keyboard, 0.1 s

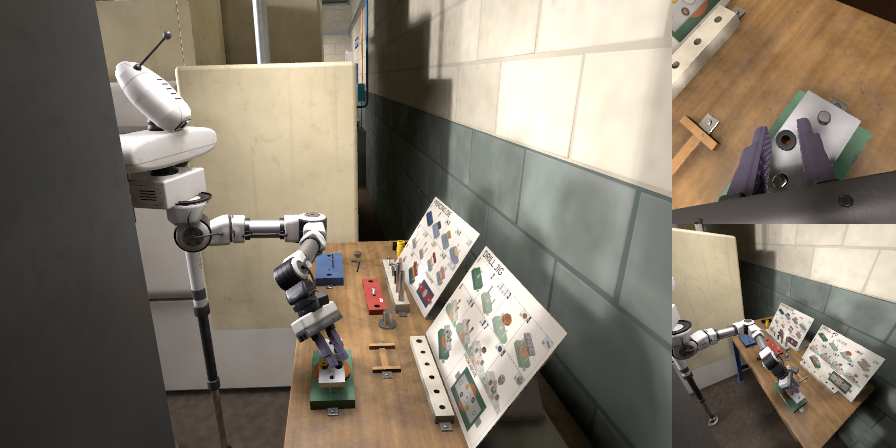R -12 612 864, 48 76 -44, -67 0 -74, 25. Camera 699, -1 32 95, 100 3 0

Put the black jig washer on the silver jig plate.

> r6 w5
